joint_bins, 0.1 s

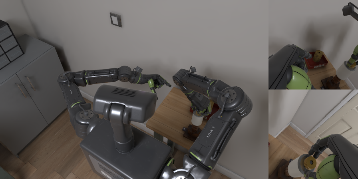R joints 121 9 -122 92 107 -100 157, 461 -110 228, 0 0 -100, 6 -100 0, 35, tips 15 21 124, 24 72 125, 7 72 125, -10 41 58, -22 40 52. L joints 75 65 -74 122 81 -34 70, 452 92 263, -10 -78 -61, -99 13 0, 70, tips 15 12 123, 15 -102 125, 6 -44 74, -10 -40 66, -22 -39 60. Torso joints 443. Base. Camera -241 -273 1146, 52 42 -74, 57 -82 -7

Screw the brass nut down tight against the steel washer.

128 128 128 128 128 128 128 97 128 128 128 127 128 128 128 128 128 128 127 128 128 128 128 128 128 128 128 128 128 128 188 128 128 128 128 128 128 128 128 128 128 128 128 128 128 128 128 128 128 128
